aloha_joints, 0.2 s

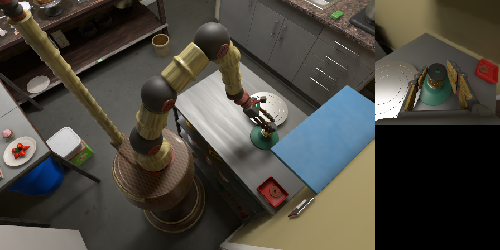R joints 13 26 30 106 75 -47 147, 559 -317 153, 22 -77 -59, -91 -39 17, 56. Torso joints 329. Base. Camera -89 -377 1146, 32 35 -88, 66 -75 -6
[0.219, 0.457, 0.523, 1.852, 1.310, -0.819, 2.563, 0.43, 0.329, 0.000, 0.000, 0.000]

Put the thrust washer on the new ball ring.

[0.217, 0.458, 0.522, 1.851, 1.311, -0.820, 2.563, 0.35, 0.329, 0.000, 0.000, 0.000]
